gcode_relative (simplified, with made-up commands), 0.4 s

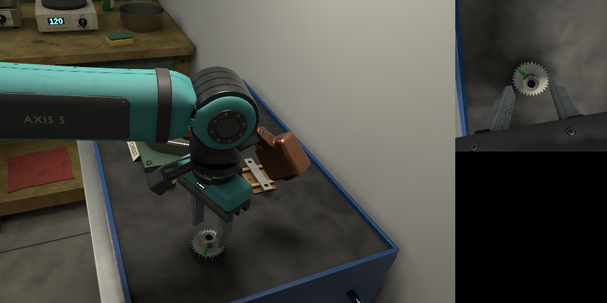R 523 -198 1007, 0 0 -100, -13 99 0, 48. Camera 271 -518 1467, 52 61 -60, 80 -60 8

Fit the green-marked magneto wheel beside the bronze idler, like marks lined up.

G91 G1 X0.2 Y-0.2 Z-16.1 A0.0 B0.0 C-0.3 S48.4
